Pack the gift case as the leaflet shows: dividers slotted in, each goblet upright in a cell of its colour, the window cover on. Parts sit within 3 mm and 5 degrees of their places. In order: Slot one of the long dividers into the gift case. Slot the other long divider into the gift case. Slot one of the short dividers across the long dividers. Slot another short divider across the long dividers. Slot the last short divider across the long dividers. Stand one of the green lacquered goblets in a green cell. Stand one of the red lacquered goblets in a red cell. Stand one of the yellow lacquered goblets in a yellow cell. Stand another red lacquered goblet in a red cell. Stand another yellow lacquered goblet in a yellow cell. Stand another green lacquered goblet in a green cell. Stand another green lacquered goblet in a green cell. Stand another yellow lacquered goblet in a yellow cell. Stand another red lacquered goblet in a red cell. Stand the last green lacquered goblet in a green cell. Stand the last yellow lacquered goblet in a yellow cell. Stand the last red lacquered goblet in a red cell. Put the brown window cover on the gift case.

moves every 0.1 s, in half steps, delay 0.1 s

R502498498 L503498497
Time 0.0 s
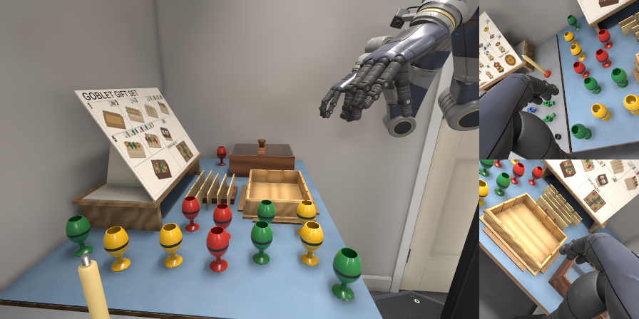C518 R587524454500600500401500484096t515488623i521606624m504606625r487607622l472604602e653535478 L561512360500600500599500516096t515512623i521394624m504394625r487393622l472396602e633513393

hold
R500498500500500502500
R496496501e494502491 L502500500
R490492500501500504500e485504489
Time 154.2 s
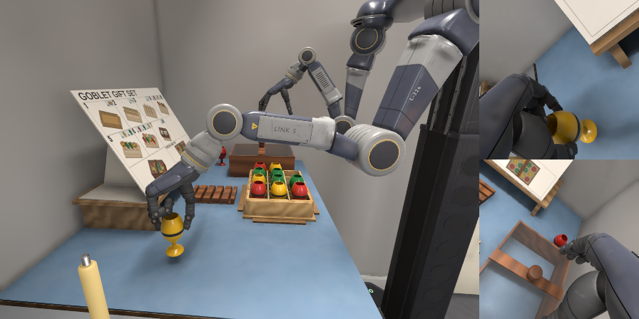C518 R538527500500600500400500510096t515488623i521606624m504606625r487607622l472604602e603539483 L464566360500599486600500502026t515484624i516428625m507456571r490460563l479461557e566532369

L540440536500512500500i501512498m500500497r500500497l500500498
L551448545500516498500m500500497r500500497l500500498
L560456554500518498500m500500497r500500497l500500498
L569464563502522500500
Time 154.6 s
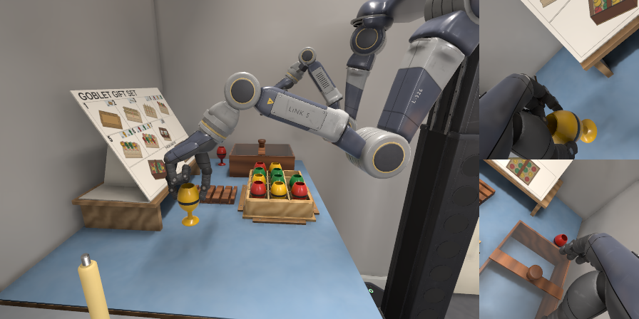C518 R538527500500600500400500510096t515488623i521606624m504606625r487607622l472604602e603539483 L473553369498599486600500492026t515483624i515428626m507456567r491460560l479460554e570533370

L575472569502524500500m500500497r499499498l500499498
L582480572500524498500
L582486574500526498500
L582488576500526498500m500499498r500499499l500499499
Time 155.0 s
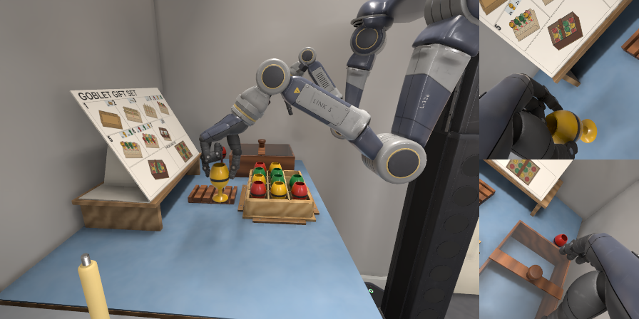C518 R538527500500600500400500510096t515488623i521606624m504606625r487607622l472604602e603539483 L490548384496599486597501474026t515483624i515428626m507456564r490459557l479459552e580537372

L582490576500526498500
L582490576500526500500
L584492574502526500500i501513497r500498499
L584490574502526498500
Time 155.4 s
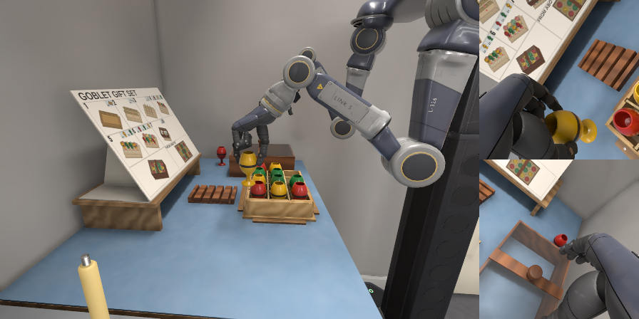C518 R538528500500600500400500510096t515488623i521606624m504606625r487607622l472604602e603539483 L507546401493599487590501456027t515483624i515428626m507455562r490459557l478458551e590539372

L582492574500526498500
L580492574500526500500
L582496574500526500500
L582502574500526498500
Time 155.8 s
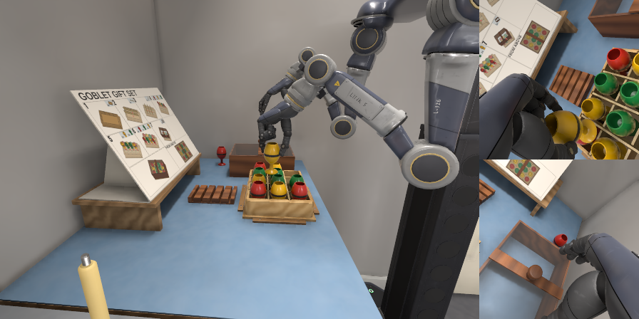C518 R538528500500600500400500510096t515488623i521606624m504606625r487607622l472604602e603539483 L525544417491599489579500439027t515483624i515428625m507455562r490457556l478458551e598540371

L575512567502524498500
L566518560502522500500
L555530549500516500500
L544540540500514500500
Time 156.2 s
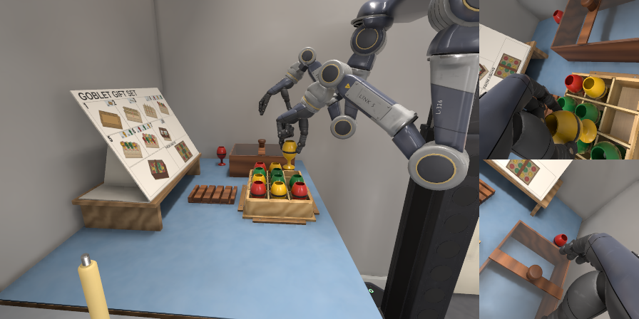C518 R538527500500600500400500510096t515488623i521606624m504606625r487607622l472604602e602539483 L540547432489599491568500426027t515483624i515428625m507455562r490457556l478458551e603540369

L531546525
L517544512502504500500
L508528503
hold
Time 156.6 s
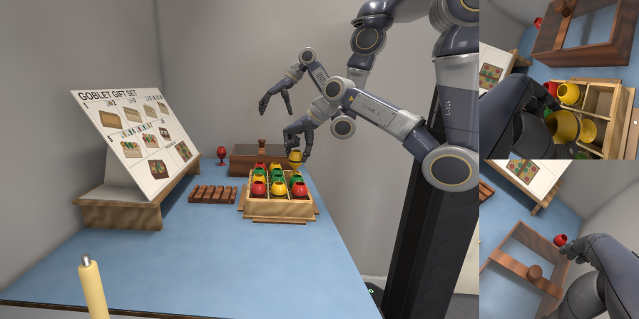C518 R538528500500600500400500510096t515488623i521606624m504606625r487607622l472604602e602539483 L545557437489599491563500423027t515483624i515428625m507455562r490457556l478458551e609540366

hold
hold
L498518500498500502500t500489499i502512498
L498540502494502503500t499491499i501510498
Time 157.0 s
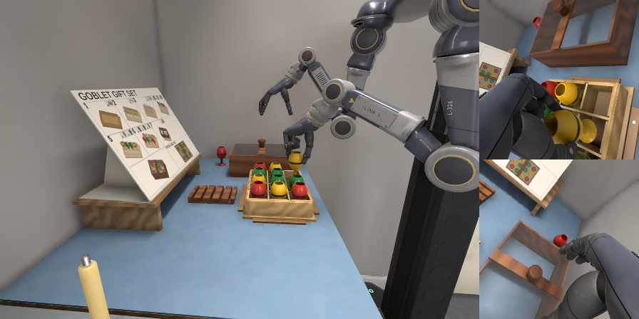C518 R538528500500600500400500510096t515488623i521606624m504606625r487607622l472604602e602539483 L545557437489599491564500423027t515483624i515428625m507455562r490457556l478458551e610539365

L500556502t499492499i501509498m500500501
L502558500t500493499i501507498r500500501
L502548498500498502500i501507499m500500502l500500501
L502530498t501494499i501506499r500501502
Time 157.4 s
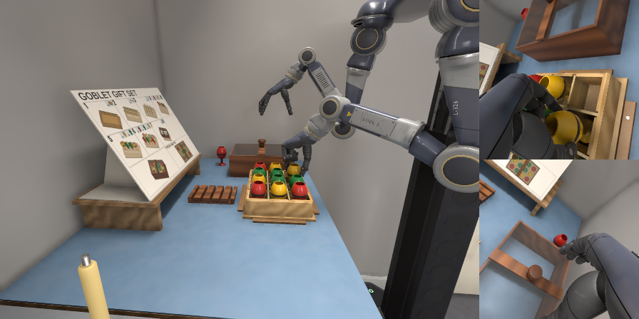C518 R538528500500600500400500510096t515488623i521606624m504606625r487607622l472604602e602539483 L545569437488599489563499422027t515484624i515428625m507455563r490457557l478458551e613539364

L502514500m500501502l501501502
Lt500494500m500501502r500501502
hold
Lt500494500m500500502l500500501
Li500505499
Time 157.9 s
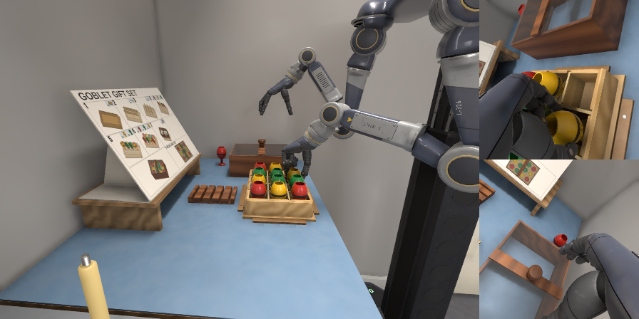C518 R538528500500600500400500510096t515488623i521606624m504606625r487607622l472604602e602539483 L545572437488599489563499423027t515484625i515428625m507456566r490458559l479459554e614539363

Ri499500500m500493500r500499500
Ri497500500m500467494r500480501l501492504
Ri495500500m501445473r501448487l503463506
Rm502451457r502439457l507440486
Ri497500500m502475462r502461448l506449460
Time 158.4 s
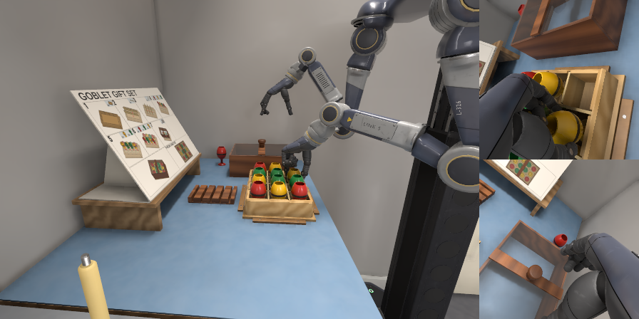C518 R538528500500600500400500510084t515488623i518605624m505569616r488579621l473589608e602539483 L545572437488599489563499423027t515484625i515428625m507456567r490458559l478459554e614539363

Rm501493480r502488463l506477456
Rm500498493r501499489l501497473
Rm500499495r500500498l500500490
R498500500t500504501i500492501m500500496r500500497l500500496 Lt501496500i501504500r500500501
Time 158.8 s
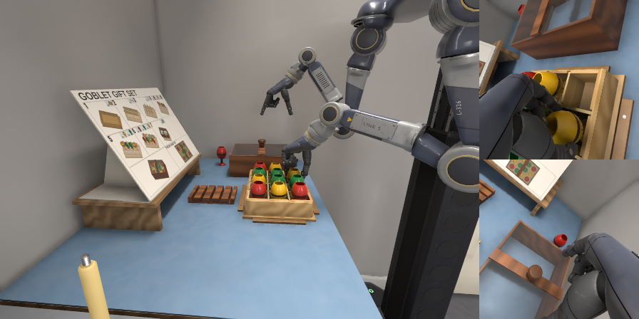C518 R538527500500600500400500510072t515488623i515605624m506544578r490540569l479539564e602539483 L545572437488599489563499423027t515484625i515428625m507456567r490458559l478459554e614539363

R477508506502506500500t500512501i500484501 Lt500499500i500501500r500500501
R449516515504514500500t500513501i500485501 L502498498t500501500i500499500r500500499
R428524521504518498500t500513500i500494500 L502496500t500502500i500498500r500500499
R414528527506522497500i500499500 L500492500t500503500i500497500
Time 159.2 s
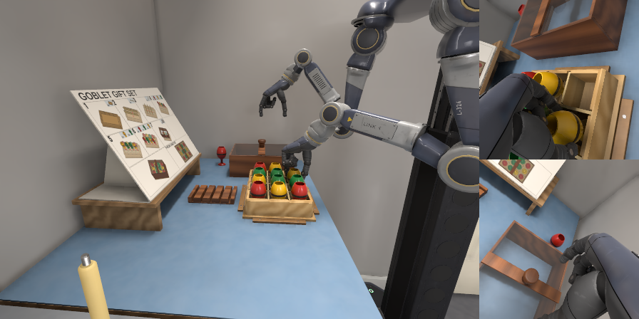C518 R532529502501600502401500515053t515499624i515590625m506544574r490540566l479539560e601539484 L545572437487599489563499423029t515485625i515427625m507456567r490458560l478459554e614539363

R408530527508524499500t500510501i501487500m500500499r500501499l500500499 L502476500t500505500i500496500
R406530528508524499500t500504500i500496500m501500500l500501500 L502456498t500505500i500491500m500500503r500500502l500500502
R406530528506524499500t500513500i500489500m500500499l500500499 L501436494t500503500m500500505
R408530527506524501500t500499500i500504500m500500501r500500501l500500501 L498426484502496500500t500501500m500500505
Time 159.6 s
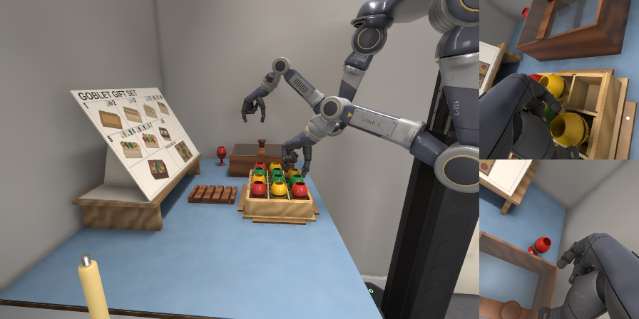C518 R512536509504600505405502531038t515510625i516581625m506544574r490540566l479539559e591536487 L545567437487599489563499423036t515490625i515421625m507456568r490459560l478459555e613539364

R410534527506524501500t500497500i500504500 L493430467502490498500r500500502l500500502
R412538527506524499500 L489442447502484498500t500499500m500500502
R420544524506520499500 L483456427504480498500r500500502
R430550521506518499500 L477464412506474497500r500500502l500500501
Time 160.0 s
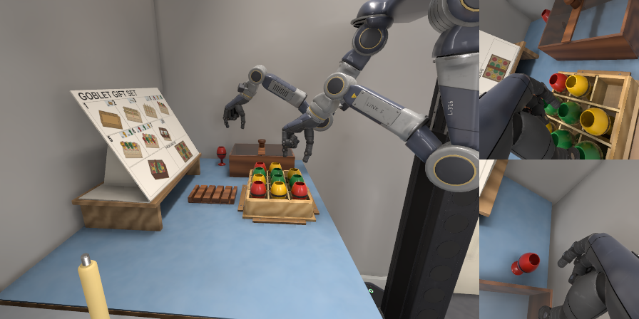C518 R492544515506599508412502548039t515510625i515584626m506544575r490540566l478539560e579531490 L543552431489599490568500427039t515491625i515417625m507456573r490459562l478459557e610539366

R447556515506514501500 L478466404506472497500
R463560510504510502500 L478466404504472498500r500500502
R479558506502506502500 L476468404504472498500r500501502l501502502
R488550503500504502500 L476468404504472498500
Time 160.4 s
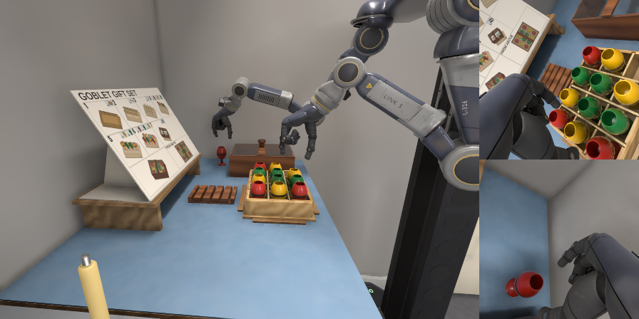C518 R480556519508599511418501557040t515509625i515585625m506544575r490540566l478539560e572528490 L538545411493599492582501442039t515490625i515417625m507456574r490459565l478459558e616539366

R498532500 L476466404506472497500l501501501
R502510500 L476466404506472497500
L476468402504472498500
L476468402504470498500
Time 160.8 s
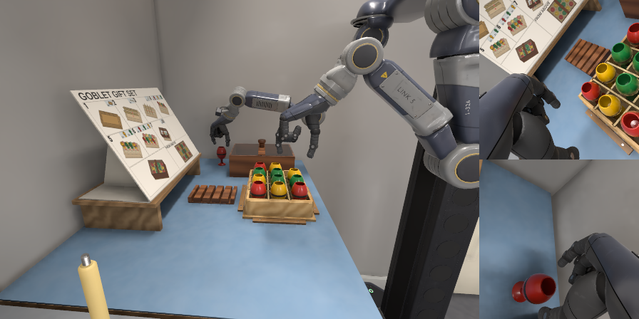C518 R478564519508599511419500558040t515509625i515585625m506544575r490540566l478539560e573528490 L533538390496600495592502461039t515490625i515417625m507456574r490460566l479461560e613539371

L476466404504470496500
L477468408504472496500
L482472421504478498500
L488480439504484500500
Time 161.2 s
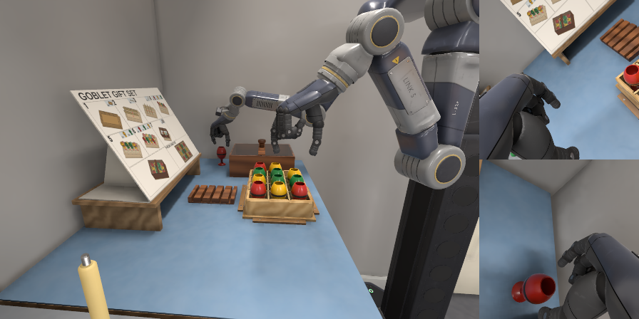C518 R478564519508599511419500558040t515509625i515585625m506544575r490540566l478539560e573528490 L527531369499600498598500482039t515490625i515417625m507456574r490460566l479461560e598540372

L495488466502490500500
hold
L502498500
L502498502498500500500
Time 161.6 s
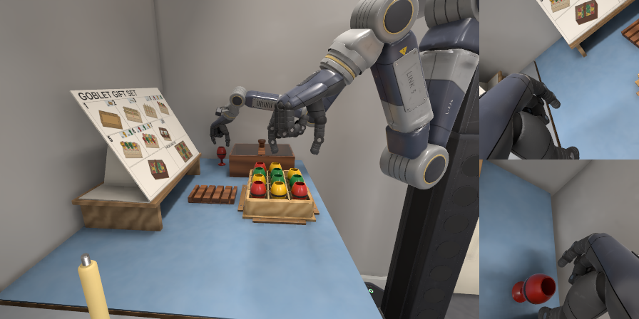C518 R478563519508599511419500558040t515509625i515585625m506544575r490540566l478539560e573528490 L525528361500600501600500490039t515490625i515417625m507456574r490460566l479461560e591539371

hold
L502500500
hold
hold
L502500500
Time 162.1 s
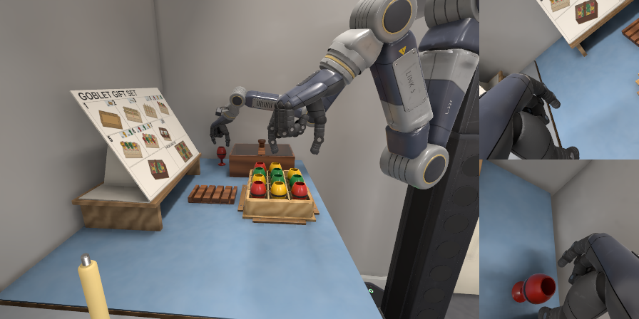C518 R478563519508599511419500558040t515509625i515585625m506544575r490540566l478539560e573528490 L525528361500600500600500490039t515490625i515417625m507456574r490460566l479461560e591539371

R502498502
hold
L502500500
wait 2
R502520500t500504500i500495500
R502542500
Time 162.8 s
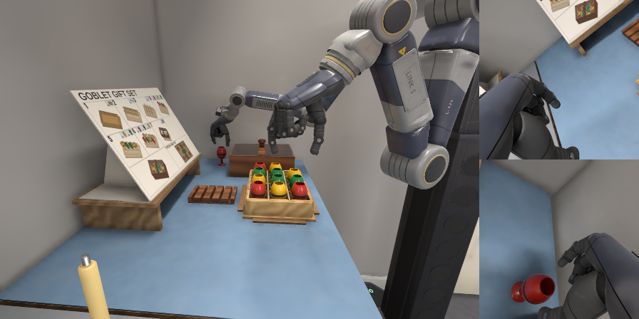C518 R478563520508599511419500558040t515509625i515585625m506544575r490540566l478539560e573528490 L525528361500600500600500490039t515490625i515417625m507456574r490460566l479461560e591539371

R502548500t500504500i500495500
R502540500502500500500t500503500i500495500
R502524498t500503500i500495500
R502508498500500500500t500503500i500495500
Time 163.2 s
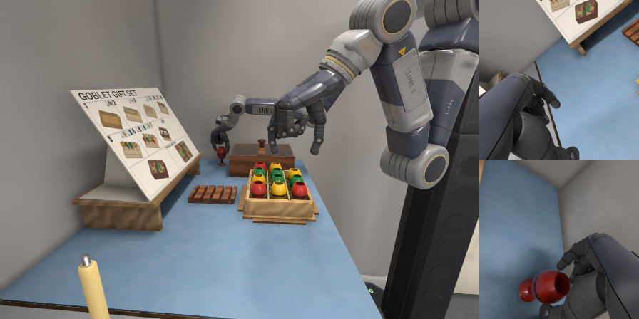C518 R478573520508599512419500558032t515513625i515578626m506544575r490540566l478539560e574529490 L525528361500600500600500490039t515490625i515417625m507456574r490460566l479461560e591539371

Rt500504500i500495500
Rt500504500i500495500
Rt500501500i500499500
R504494500t500505499i500495499m500500499r500500499l501500499
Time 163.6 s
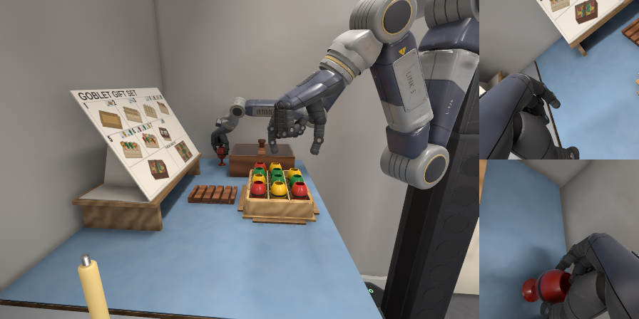C518 R478574519508599512419500558027t515516625i515574626m506544575r490540566l478539560e574529489 L525528361500600500600500490039t515490625i515417625m507456574r490460566l479461560e591539371

R504470500t501510498i501491498m500500497r500500497l501500497
R504444498500498500500t500512498i501488498
R507424493500496500500i501489498m500500497r500500497l501500497
R515416486500494500500t500512498i501488497m500500497r500500497l501500497
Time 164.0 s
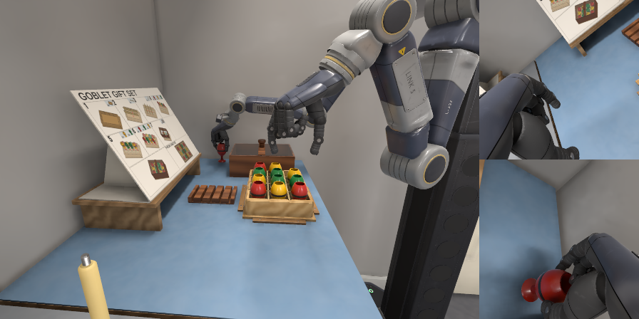C518 R478568519508599512418500558026t515518624i515573625m506544572r490540564l479539558e574528490 L525528361500600500600500490039t515490625i515417625m507456574r490460566l479461560e591539371

R522418480500490500500t501512498m500500497r500500497
R527428473500486500500m500500497r500500497l500500498e507502507
R535440468500482500500
R540448462500478498500m500500497r500500497l500500498
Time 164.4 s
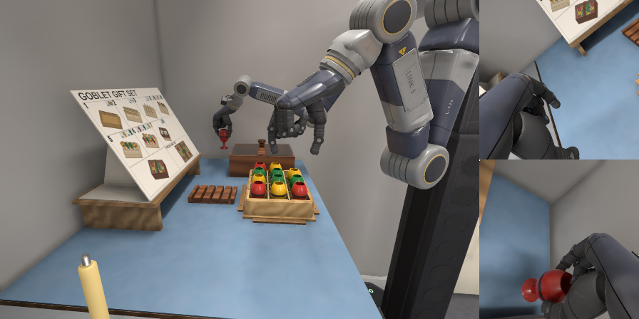C518 R483551515507599513414499552025t515518624i515572625m506544568r491540560l479539554e575529490 L525528361500600500600500490039t515490625i515417625m507456574r490460566l479461560e591539371

R546458455500476498500
R551468451498474500500m500500497r499501498l500501498
R557480444498470500500
R560488442500468500500
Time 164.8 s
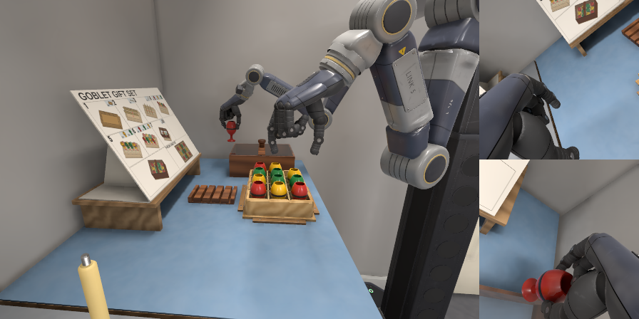C518 R492542506505599513407500536025t515518624i515572625m506544565r490540558l479540552e580532489 L525528361500600500600500490039t515490625i515417625m507456574r490460566l479461560e591539371

R564494437500466498500m500501498r500501499l500501499
R566500433500464498500
R568504433500464500500
R568504433500464500500r500502499l500501500
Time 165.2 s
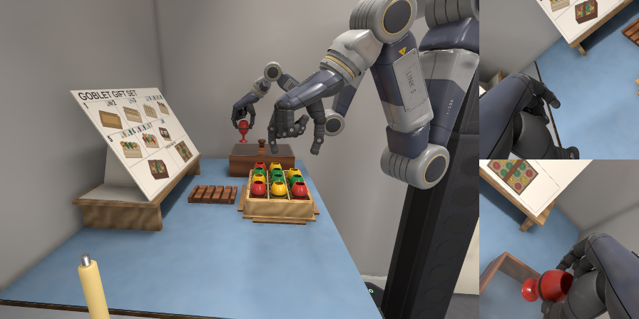C518 R505540492501599515401500511026t515518624i515572625m506545563r490541557l478541551e591537485 L525528361500600500600500490039t515490625i515417625m507456574r490460566l479461560e591539371

R568502433498462498500
R568504433498462498500
R568506435500464500500 L502500500
R568506435500464500500
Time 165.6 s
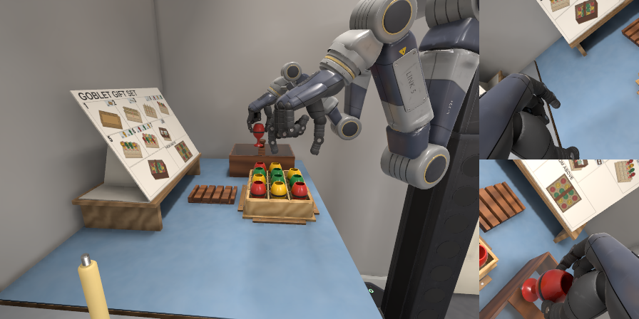C518 R520541477497599514402500482026t515518624i515572625m506545562r490543556l478542551e605540480 L525528361500600500600500490039t515490625i515417625m507456574r490460566l479461560e591539371

R568508435500464498500
R568514435500464498500
R566520437498466500500
R560526442498468500500
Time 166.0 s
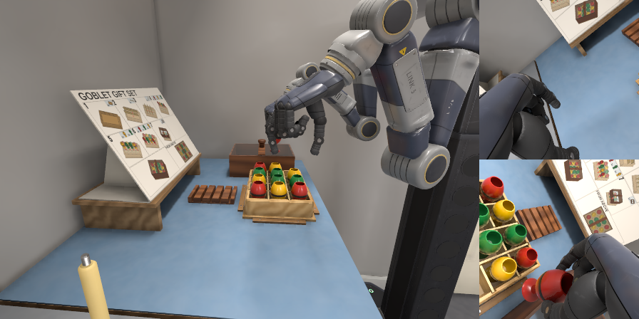C518 R534543463494599513410500456026t515518624i515572625m506545562r490543556l478542551e620540476 L525528361500600500600500490039t515490625i515417625m507456574r490460566l479461560e591539371

R550536453500474498500
R539542464500480500500
R526546477500486500500
R515544488
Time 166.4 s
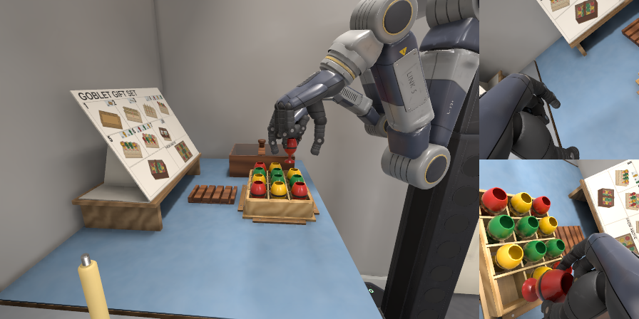C518 R545551452491599511421500439026t515518624i515572625m506545562r490543556l478542551e635536472 L525528361500600500600500490039t515490625i515417625m507456574r490460566l479461560e591539371

R508526495500498500500
R504508500
hold
hold
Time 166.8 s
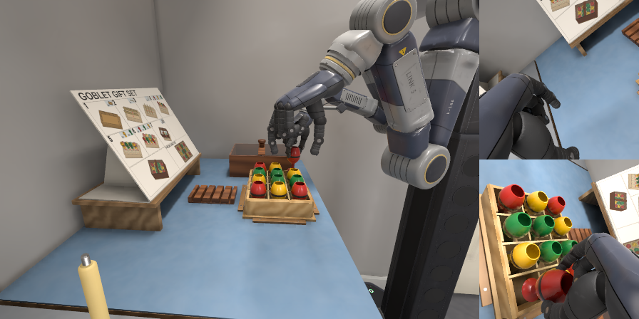C518 R547557451491599511423500437026t515518624i515572625m506545562r490543556l478542551e640534471 L525528361500600500600500490039t515490625i515417625m507456574r490460566l479461560e591539371

R500520496t500511498i502489498
R497544494502500500500t500509499i501491499
R500558496t500508499i501492499
R502560500t500507499i500493499m500500501r500500501
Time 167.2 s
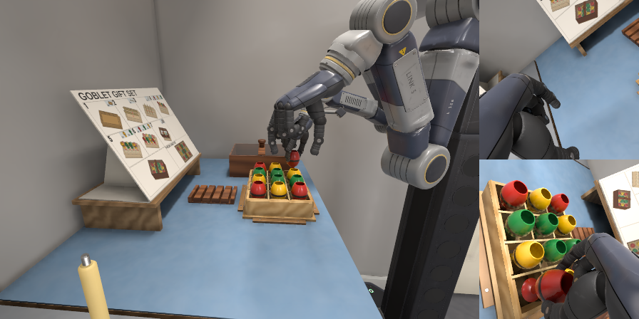C518 R546562450491599512423501437026t515518624i515572625m506545562r490543556l478542551e642534471 L525528361500600500600500490039t515490625i515417625m507456574r490460566l479461560e591539371

R502546502t500506499m500500502r500499501l501499501
R502528500i501494499m500500503r500499502l501499502
R502514500
Rt500506500m500499502r500500502
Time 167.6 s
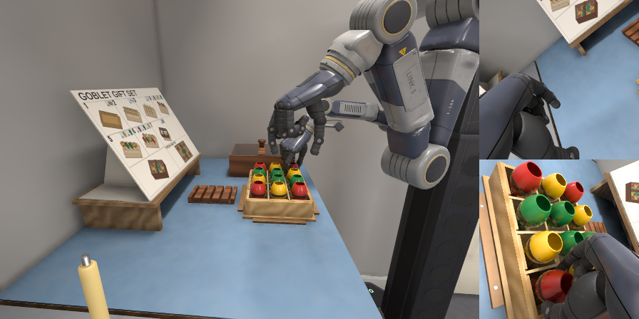C518 R546572450491599512423501437027t515517624i515573625m506545564r490542557l479541552e644532471 L525528361500600500600500490039t515490625i515417625m507456574r490460566l479461560e591539371

Rt500506500i500495500l500500501
Rm500500501r500499501
Rt500504500i500497500
R502500502t500501500i500499500r500500499
R502498502t500499500i500501500m500500499r500501499l500500499
Rt500498500i500502500
R502494500t500497500i500503500
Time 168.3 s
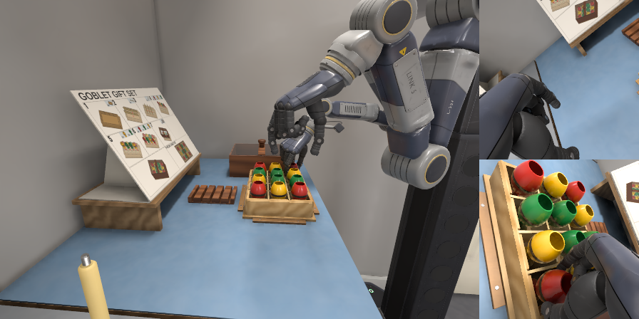C518 R546572450491599512423501437028t514516625i515573626m506544566r490542559l478541553e645532471 L525528361500600500600500490039t515490625i515417625m507456574r490460566l479461560e591539371

R502480500t500496500i500504500
R502464500t500495500i500508500m500499504r500498503l501499502
R500448504t501497500m500500506r500498504l501498503
R499438506m500500506r500499502l501498503
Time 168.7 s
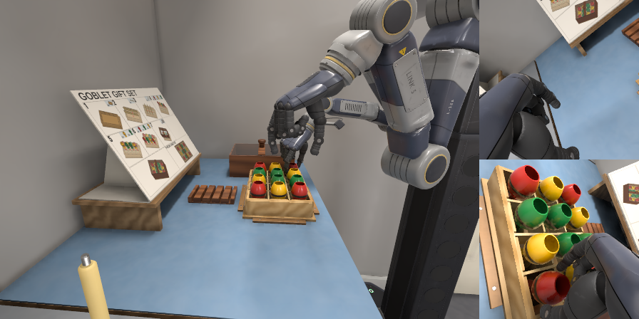C518 R546568450491599512423501437035t514511625i515579626m506544567r490542559l478540553e644533471 L525528361500600500600500490039t515490625i515417625m507456574r490460566l479461560e591539371

R497446512m500500504r500500502l500499503
R494464519i500501500r500500502
R490484525m500500502l500500502
R491498527m500500501r500500502
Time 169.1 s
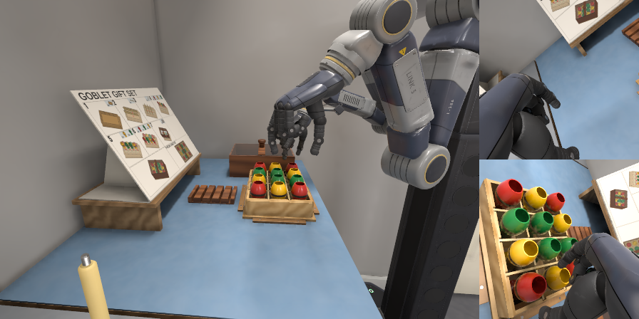C518 R545558452491599512423501437038t515510625i515583626m506543573r490540563l479538557e639535472 L525528361500600500600500490039t515490625i515417625m507456574r490460566l479461560e591539371

R496502519r500500502l500500502
R501502506
Rr500500501
R502500500
